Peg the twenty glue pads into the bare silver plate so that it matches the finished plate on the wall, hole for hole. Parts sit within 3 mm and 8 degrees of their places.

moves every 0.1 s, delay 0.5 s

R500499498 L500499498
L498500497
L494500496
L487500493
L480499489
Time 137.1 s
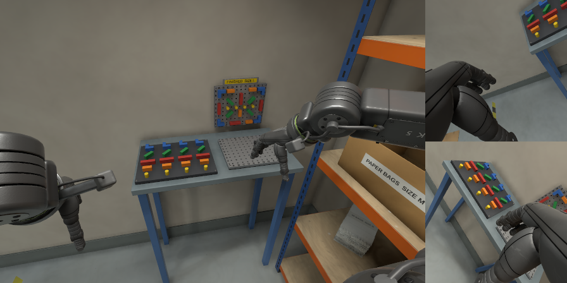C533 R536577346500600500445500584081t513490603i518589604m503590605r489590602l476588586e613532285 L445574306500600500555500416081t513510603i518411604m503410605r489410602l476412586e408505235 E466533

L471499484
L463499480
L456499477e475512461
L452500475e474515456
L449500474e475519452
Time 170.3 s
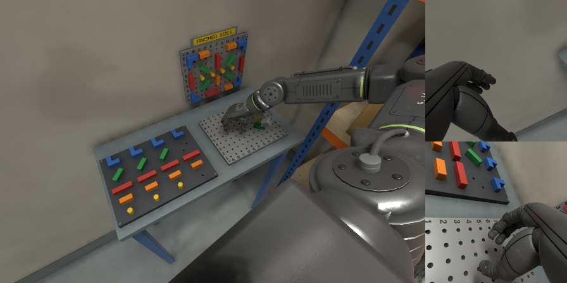C553 R522633365500600501403500526030t512518604i520561606m506561605r491534555l482533550e597554322 L396568280500600500562500421081t513510603i518411604m503410605r489410602l476412586e390519188 E462553

R450499452500500500500e463519524
R450499452
R450499452
R451499452
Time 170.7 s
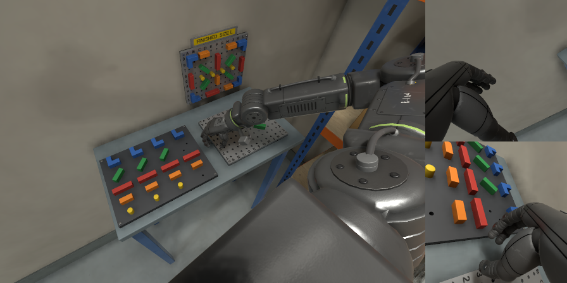C553 R503633348500600500403500526030t512518604i520561606m506561605r491534555l482533550e593558326 L396568280500600500562500421081t513510603i518411604m503410605r489410602l476412586e390519188 E462553

R452500453
R455501455
R461504460
R468506467
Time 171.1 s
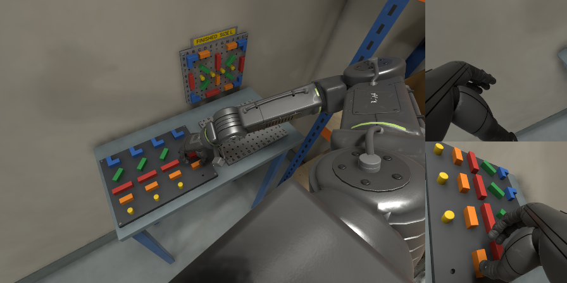C553 R487633332500600500403500526030t512518604i520561606m506561605r491534555l482533550e582564333 L396568280500600500562500421081t513510603i518411604m503410605r489410602l476412586e390519188 E462553

R476507476e466517501
R484508483
R490508490
R495507494
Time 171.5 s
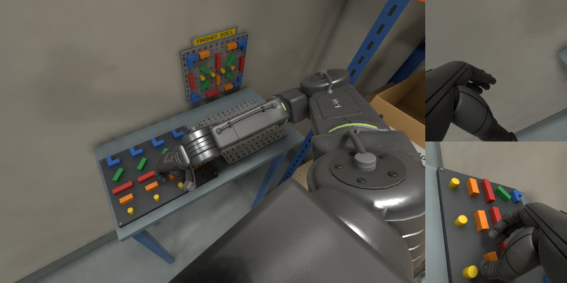C553 R471634318500600500403500526030t512518604i520561606m506561605r491534555l482533550e565574339 L396568280500600500562500421081t513510603i518411604m503410605r489410602l476412586e390519188 E462553

hold
R500502498
hold
hold
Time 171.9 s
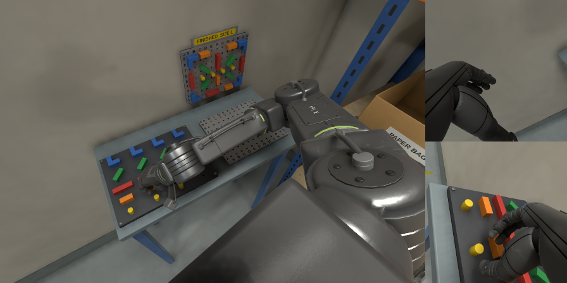C553 R463636310500600500403500526030t512518604i520561606m506561605r491534555l482533550e553580340 L396568279500600500562500421081t513510603i518411604m503410605r489410602l476412586e390519188 E462553

hold
R501506500t500505500i500494500m500495500
R502512500
R502515500i500493500m500495500
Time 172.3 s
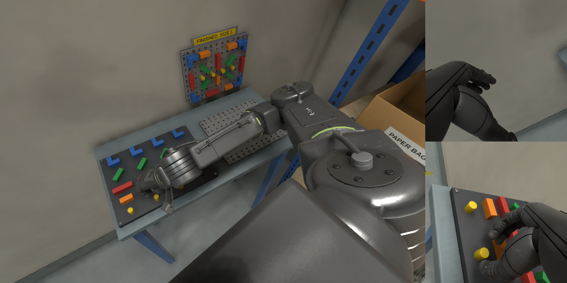C553 R462637309500600500403500526030t512518604i520561606m506561605r491534555l482533550e551582339 L396568279500600500562500421081t513510603i518411604m503410605r489410602l476412586e390519188 E462553

R502513500t500504500i500493500m500495500
R501508500t500504500i500493500m500495500
Ri500493499m500495500
Rt500504500i500493499m500495500
Rt500504500i499498499m500495500
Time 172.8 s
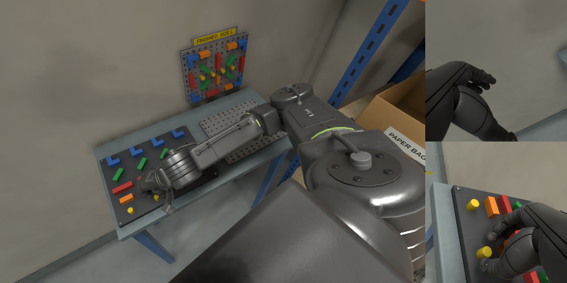C553 R462640309500600500403500526022t512522604i520556606m506557605r491534555l482533550e551583339 L396568279500600500562500421081t513510603i518411604m503410605r489410602l476412586e390519188 E462553

Rt500499500m500495500
Rt500501500i499498500m500499500
Rt501508498i499494499m499497498
Rt502515496i499492498m499495497r500500498l501500498
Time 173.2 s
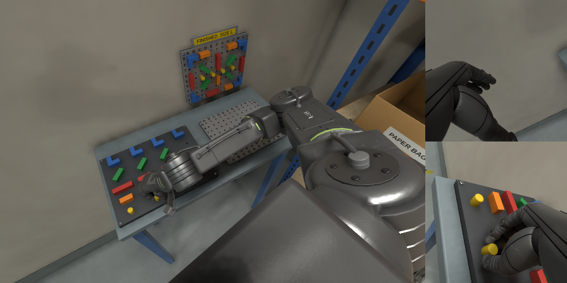C553 R462642309500600500403500526012t512525604i521549606m506551605r491534555l482533550e551584338 L396568279500600500562500421081t513510603i518411604m503410605r489410602l476412586e390519188 E462553

R501498499
R501496500t501514495i498491496m500494497r500500498
R501491500r500500498l501500498
R501487500499501500500i498491497r500500498
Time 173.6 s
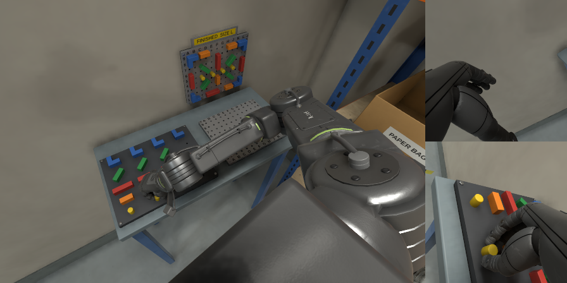C553 R462642309500600500403500526010t512525605i520548606m506548606r491534555l482533550e551584338 L396568279500600500562500421081t513510603i518411604m503410605r489410602l476412586e390519188 E462553

R503483501499504500500t502513496i498492497r500500498l500500498
R506480504500507500500
R512478510500509500500r500500498l500500498
R519478518500511500500
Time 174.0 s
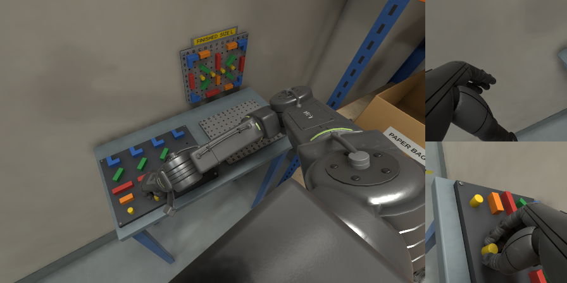C553 R462642309500600500403500526007t512528604i521547606m505548605r491534553l483533548e551584338 L396568279500600500562500421081t513510603i518411604m503410605r489410602l476412586e390519188 E462553

R529480527500511500500e533478502
R537484535500512500500r500501498l500501498e543473499
R544490542500512500500
R548495546500512500500
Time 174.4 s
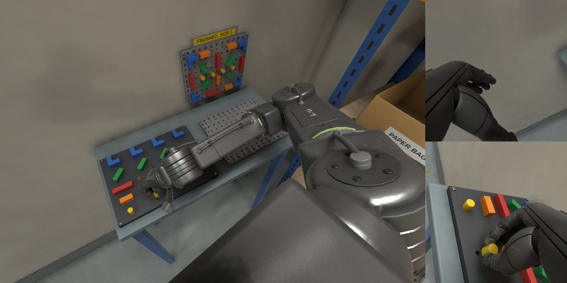C553 R463636310500600500405500530007t511528604i521547606m505548605r492534551l482533546e552583339 L396568279500600500562500421081t513510603i518411604m503410605r489410602l476412586e390519188 E462553

R550498548500511500500
R551500548500511500500t503514496i498492497r500501499l500501500
R550500548501512500500t503516495i497491497m499493497
R550500548501512499500t504518494i497490496m499492496
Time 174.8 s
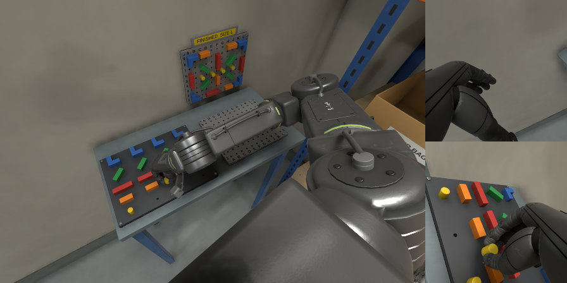C553 R471631317500600500408500540007t511528604i521547606m505548605r492534549l482533545e561577339 L396568279500600500562500421081t513510603i518411604m503410605r489410602l476412586e390519188 E462553

R550499548501512499500l500501499
R550499548500512499500i497488495
R550499548500512500500
R550499548500512500500
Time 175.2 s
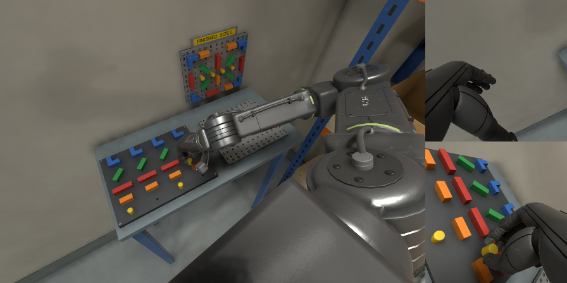C553 R488630334499600499415500553007t512528604i521546606m505548605r492535548l482534543e579568334 L396568280500600500562500421081t513510603i518411604m503410605r489410602l476412586e390519187 E462553

R550500548501511500500
R550500548501511500500
R548502547501511500500
R545504544500512500500
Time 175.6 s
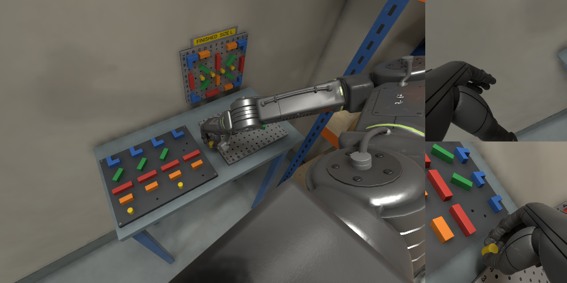C553 R504630350500600499423500564007t512528604i520547606m505548605r492536547l481535542e591560327 L396568280500600500562500421081t513510603i518411604m503410605r489410602l476412586e390519188 E462553

R540508538500512500500
R533512531500512500500
R524515522501512499500
R517516515501511499500
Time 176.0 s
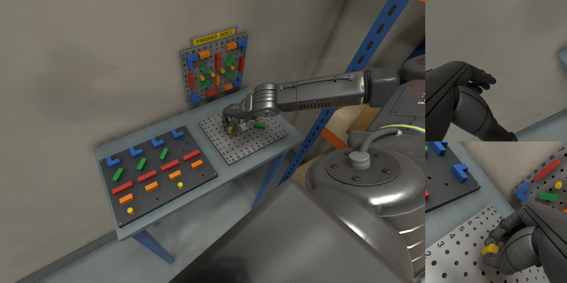C553 R520630366500600499432500573007t512528604i520547606m505548605r492536547l481535542e597554322 L396568280500600500562500421081t513510603i518411604m503410605r489410602l476412586e390519188 E462553

R510516509501508499500t502518494m500492497
R506514504t502512496i498491496m500495498
R503509501500502500500
R501504499500501500500
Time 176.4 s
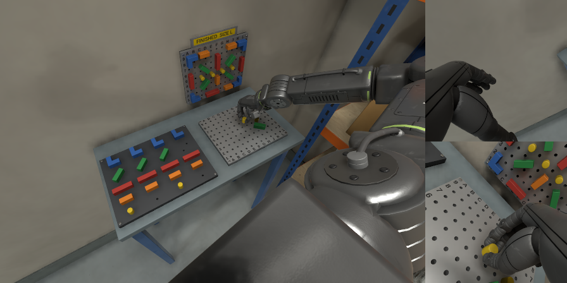C553 R532633378499600499442500582007t512528604i520547606m505548605r492536547l481535542e599553320 L396568280500600500562500421081t513510603i518411604m503410605r489410602l476412586e390519188 E462553

Rt502513496i499491497
hold
hold
hold
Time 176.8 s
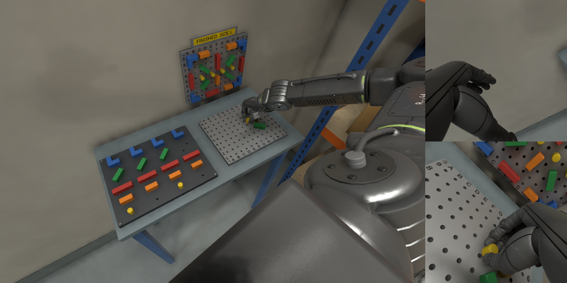C553 R536638382500600500449500586007t511528604i520547606m505548605r492536547l481535542e598554321 L396568280500600500562500421081t513510603i518411604m503410605r489410602l476412586e390519188 E462553

R500500499501500500500
R499501499503500500500
R499503499
R499504499503500500500
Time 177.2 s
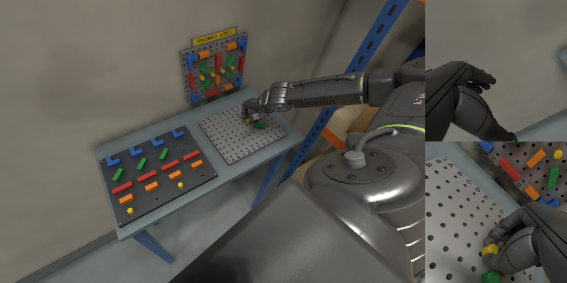C553 R536639382500600499450500586007t511528604i521546606m505548605r492536547l481535542e597555322 L396568280500600500562500421081t513510603i518411604m503410605r489410602l476412586e390519188 E462553

R500506499
R500506499
R500507498
R500506499
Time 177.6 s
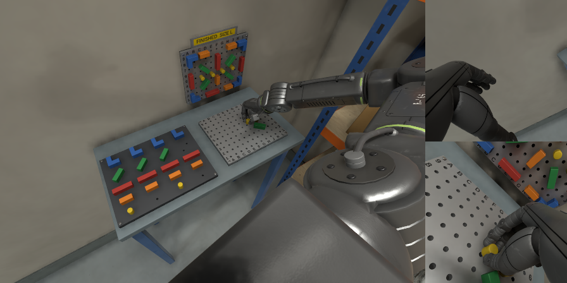C553 R536640382500600501450499587007t511528604i521546606m505548605r492536547l481535542e597555322 L396568280500600500562500421081t513510603i518411604m503410605r489410602l476412586e390519188 E462553

Rt504513496i497492497
hold
Rt504514496
Rt504516495i497490496m500494497
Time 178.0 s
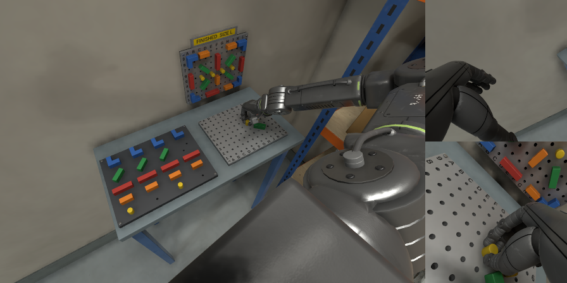C553 R536642382500600503450498586007t511528604i521546606m505548605r492536547l481535542e597556322 L396568280500600500562500421081t513510603i518411604m503410605r489410602l476412586e390519188 E462553

Rt504518494m500493497
Rt503513496i498492497m500495498
R500499499t501504499i500498499m500498499
Rt500499500i500501500m500501500
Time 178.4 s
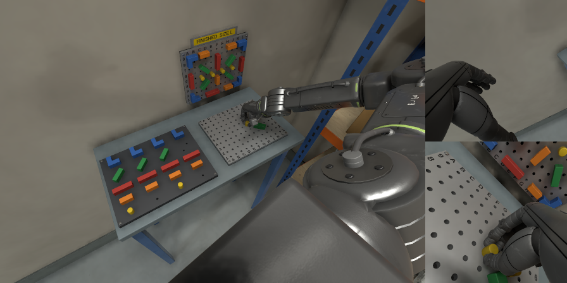C553 R536643382500600503450498587007t511528604i520546606m505548605r492536547l481535542e596556323 L396568280500600500562500421081t513510603i518411604m503410605r489410602l476412586e390519188 E462553

Rt500498500i500501500m500502500
R500498499t500498500i500502500m500502500
R500495499t500498500i500502500m500503500
R500490499t501494500i500509500m500506500r500500501l500500501
R501485499t501491500i500513500m500510500l500499503
R500483498t502494500i500511499r500498505l501498505
R498484497500497500500i500506499r500499503l500499503
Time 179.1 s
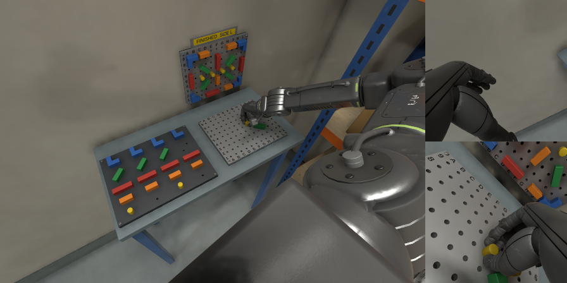C553 R536643382500600503450498586010t511526604i520548606m505549605r492536547l481535542e596556323 L396568280500600500562500421081t513510603i518411604m503410605r489410602l476412586e390519188 E462553

R494486494500493500500r500498504l501499504
R488487488499491500500r500498503l500499503
R480488481499490500500
R470490471499490500500r500500502
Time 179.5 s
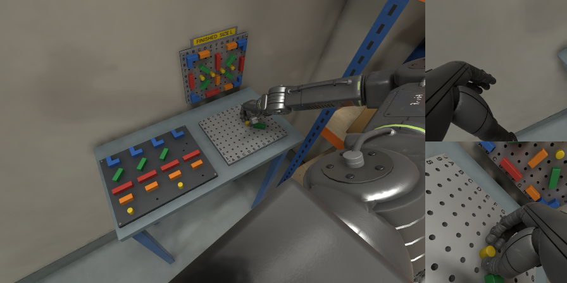C553 R536641382500600503450498587022t511521605i520555606m505555605r492536548l481535543e597555322 L396568280500600500562500421081t513510603i518411604m503410605r489410602l476412586e390519188 E462553

R462493463500490500500l501500501
R456496458500490501500
R453497456500490501500r500501501
R451498454499490501500
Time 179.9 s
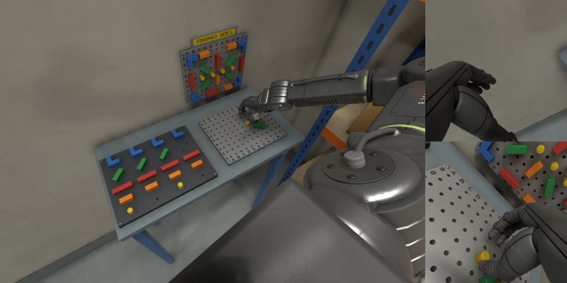C553 R534636380500600503445498584030t512518604i520561605m505560605r492533552l482533548e598554321 L396568280500600500562500421081t513510603i518411604m503410605r489410602l476412586e390519188 E462553

R451499454499490500500e483515516
R451500453499490500500e478515519
R451499454500490500500e473518520
R451499453500490500500
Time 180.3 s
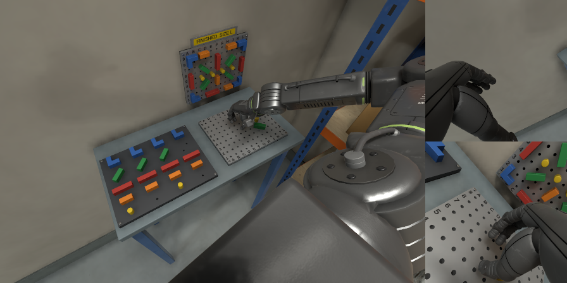C553 R523633371500600502436498577030t512518604i520561605m505560605r492533554l482533550e597554321 L396568280500600500562500421081t513510603i518411604m503410605r489410602l476412586e390519188 E462553

R451499453500490500500
R452499453499490500500
R452499454499490500500
R452499454499490500500
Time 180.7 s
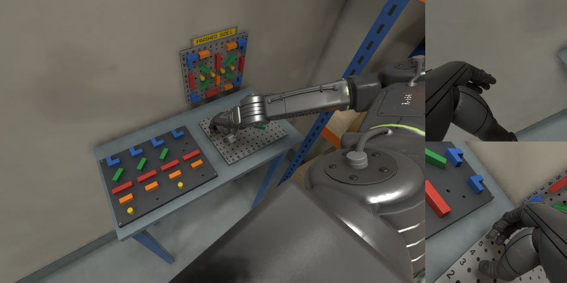C553 R507633356499600502428499570030t512518604i520561605m505560605r492534555l483533550e592559326 L396568280500600500562500421081t513510603i518411604m503410605r489410602l476412586e390519188 E462553

R451499454500490500500e450525517
R451499454500490501500e445524514
R451499454500490501500e442523511
R452499454499490500500e440523506
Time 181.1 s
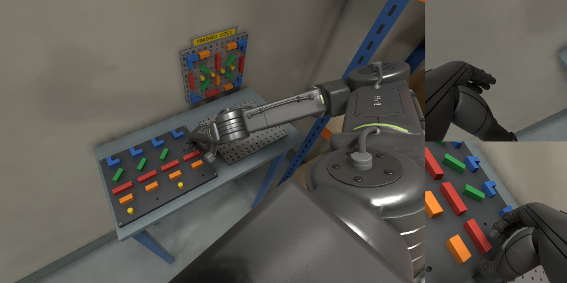C553 R493633343500600502422499562030t512518604i520561605m505560605r492534555l483533550e582566333 L396568280500600500562500421081t513510603i518411604m503410605r489410602l476412586e390519188 E462553

R452499454499490500500e439521503
R453500455499490500500e439519499
R455502457500490500500e442517495
R461504462500490500500e450514493
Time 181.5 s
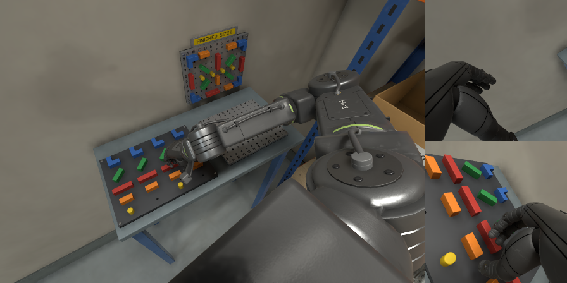C553 R476633327500600501415499552030t512518604i520561605m505560605r492534555l483533550e567574338 L396568280500600500562500421081t513510603i518411604m503410605r489410602l476412586e390519188 E462553

R469506469500490500500e461511492
R478508477500490501500e473507494
R485508484500491501500
R491508491500493501500
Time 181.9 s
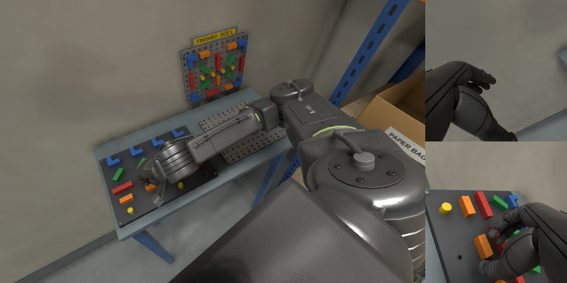C553 R460633313500600500409500542030t512518604i520561605m505560605r492534555l483533550e547581340 L396568279500600500562500421081t513510603i518411604m503410605r489410602l476412586e390519188 E462553

R496506495
R499504498499498500500
hold
hold
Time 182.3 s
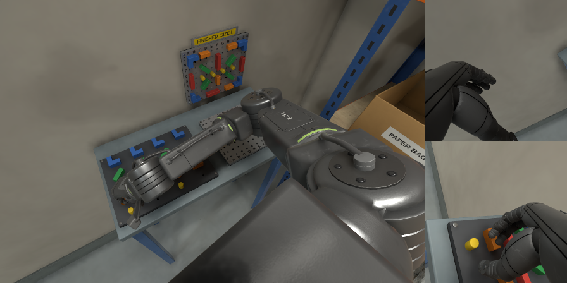C553 R449635303501600500406500533030t512518604i520561605m505560605r492534555l483533550e533586338 L396568279500600500562500421081t513510603i518411604m503410605r489410602l476412586e391519188 E462553

hold
hold
hold
hold
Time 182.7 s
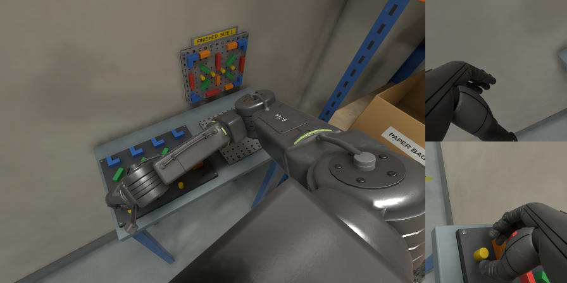C553 R446637299500600500403500526030t512518604i520561605m505560605r492534555l483533550e531586337 L396568279500600500562500421081t513510603i518411604m503410605r489410602l476412586e390519188 E462553

R502500500
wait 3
R501505500t500504500i500497500m500496500
R501511500501500500500t500505500i500496500m500495500
R501514500t500505500m500495500
R502513500t500505500i500496500m500495500
Rt500504500i500496500m500495500
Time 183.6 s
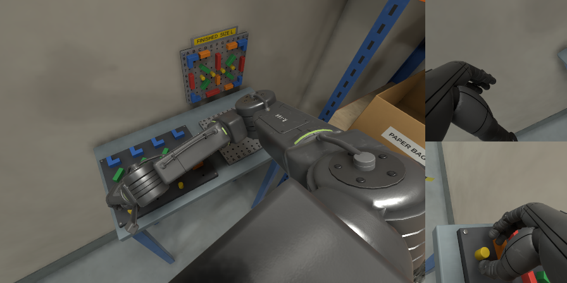C553 R446637299500600500403500526030t512518604i520561605m505560605r492534555l483533550e531586337 L396568279500600500562500421081t513510603i518411604m503410605r489410602l476412586e390519188 E462553

Rt500504500i500496500m500495500
R501501500t500504500i500496500m500495500
Rt500504500i500496500m500495500
Rt500504500i500496500m500495500
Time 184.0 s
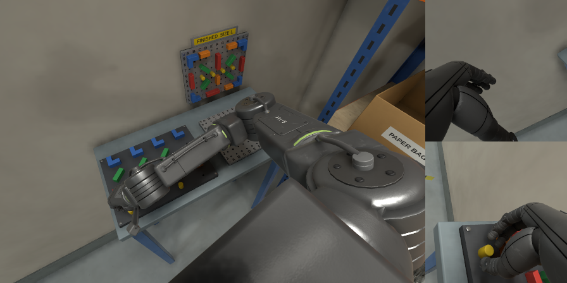C553 R446641300500600500403500526022t513522604i520557605m505555605r492534555l483533550e531588336 L396568279500600500562500421081t513510603i518411604m503410605r489410602l476412586e390519188 E462553

Rt500499500i500496500m500499499
Rt500499500i500495500
Rt500506498i499499499m500497498
R501498499t501514496i499497499m500494498r500500498l500500498
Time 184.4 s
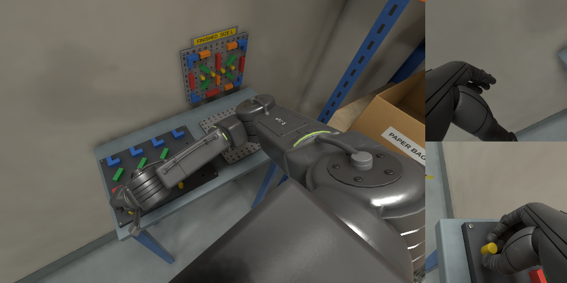C553 R446642300500600500403500526012t513527605i520553605m505550606r492534555l483533550e531589336 L396568279500600500562500421081t513510603i518411604m503410605r489410602l476412586e390519188 E462553

R501495499t501516495i498497498m500492497
R501491499i499495498r500500497
R502487500t501512496i499494498l501500498
R503483501t501512496i499493498r500500498
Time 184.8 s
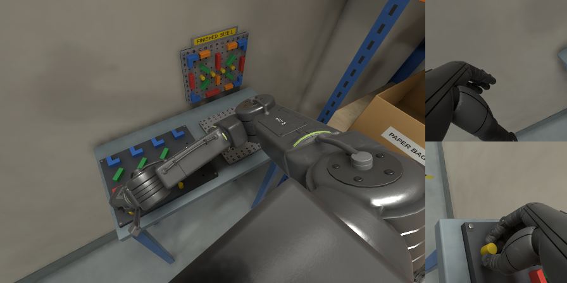C553 R446642300500600500403500526010t513526605i521549606m505548605r492534555l483533550e531589336 L396568279500600500562500421081t513510603i518411604m503410605r489410602l476412586e390519188 E462553

R506480504r500500498l501500498
R512478511
R520478518t501513496m499492497r500500498l500500498
R530481527t501514495r500500498l500500498e537477513
